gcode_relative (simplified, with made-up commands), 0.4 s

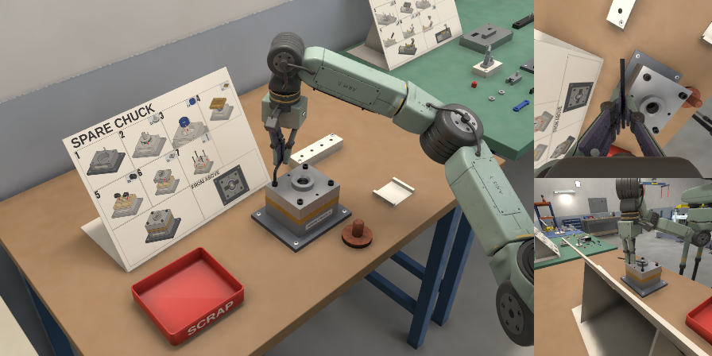R 810 53 143, 1 0 -100, -90 -45 -1, 5. Base. Camera 81 730 880, 59 -51 -63, -66 -75 -1

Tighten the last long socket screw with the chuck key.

G91 G1 X4.8 Y2.5 Z-1.1 A0.2 B0.3 C6.3 S0.0
